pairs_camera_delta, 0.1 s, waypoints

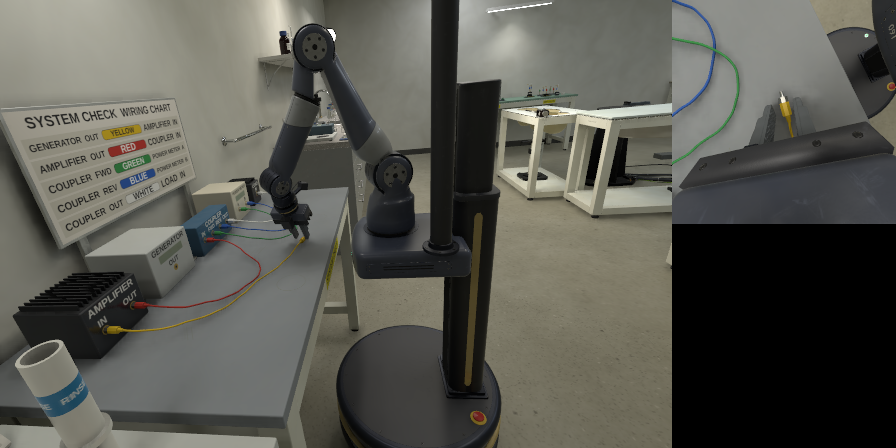R -111 33 1043, 23 65 72, 94 4 -34, 28. Base. Camera 444, -10 -92 -38

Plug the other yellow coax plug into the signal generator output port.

position x=+1 y=+10 z=+5 rotation rx=+0.0 ry=-0.2 rz=-0.2
